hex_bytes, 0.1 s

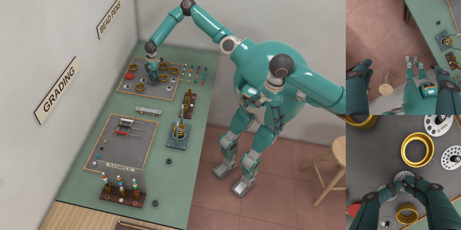R -110 1191 1344, 0 100 0, 63 0 -77, 4, tips 0 -10 144, 12 11 146, -12 9 145. L 334 777 679, 0 100 0, -65 0 76, 126, tips 0 75 145, 12 -74 147, -12 -74 147. Base. Camera 1222, 1 75 66, 100 -2 0

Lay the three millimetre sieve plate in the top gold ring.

7C78A672A800800800FFF8008008008007EF8038007EA7FC800800800800800800000800800800800800800800800800800800800
